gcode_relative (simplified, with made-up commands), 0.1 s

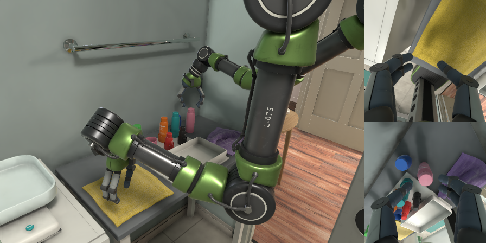R 723 -137 149, -3 -4 -100, -53 -85 5, 53, tips 0 -36 146, 12 34 147, -12 34 147. L 385 377 93, 3 5 -100, 54 -84 -3, 49, tips 0 34 145, 12 -33 146, -12 -33 146. Base. Camera -176 597 581, 72 -55 -41, -59 -81 5

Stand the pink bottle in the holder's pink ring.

T1 G91 G1 X0.0 Y-0.3 Z-6.0 A0.0 B0.0 C0.0 S44.0
T1 M100 (thumb) 0.0 1.8 0.0
T1 M100 (index) 0.0 -1.7 0.0
T1 M100 (middle) 0.0 -1.7 0.0
T2 G91 G1 X0.0 Y0.0 Z0.0 A0.0 B0.0 C0.0 S49.3
